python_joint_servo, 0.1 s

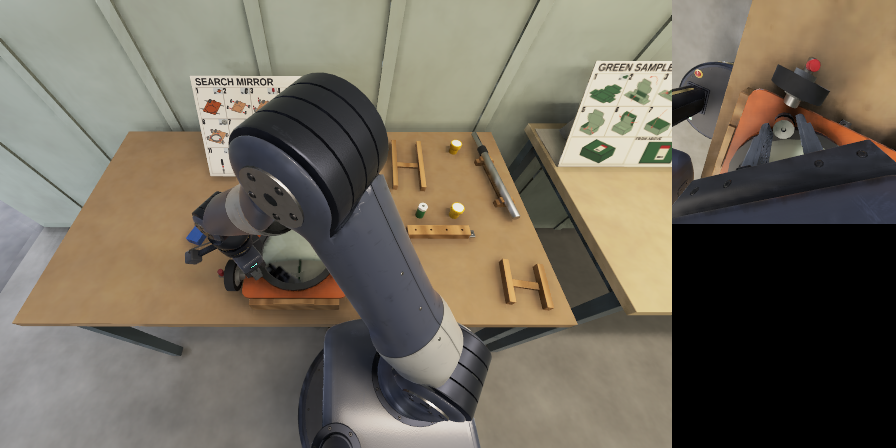R joints -57 39 95 0 46 105, 291 358 83, 0 -1 -100, 74 68 0, 36. Torso joints 463. Base. Head 0 57. Camera 10 154 716, 54 0 -84, 0 -100 0
arm.servo_j([-0.997, 0.678, 1.658, -0.002, 0.811, 1.824])
arm.gripper.move(0.036)
torso.move(0.463)
base.move(0.000, 0.000, 0.000)
head.move(-0.001, 0.996)

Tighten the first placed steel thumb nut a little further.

arm.servo_j([-0.986, 0.612, 1.670, -0.003, 0.865, 1.736])
